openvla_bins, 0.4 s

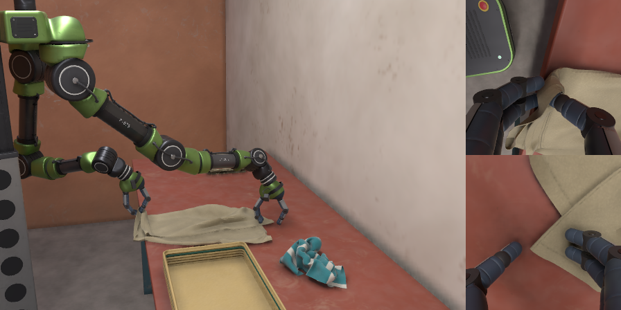R 137 239 1769, -3 96 28, -97 -10 22, 50, tips 0 -34 146, 12 33 146, -12 33 147. L -348 210 1782, 19 95 27, 91 -27 32, 0, tips 0 5 142, 12 -8 145, -12 -8 145. Base. Camera 1539, 0 -96 -28

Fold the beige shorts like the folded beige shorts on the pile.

127 128 129 130 128 130 62 128 140 126 128 119 126 128 119 126 128 128 128 128 128 128 0 128 128 128 128 128 128 128 128 128 128 128 128
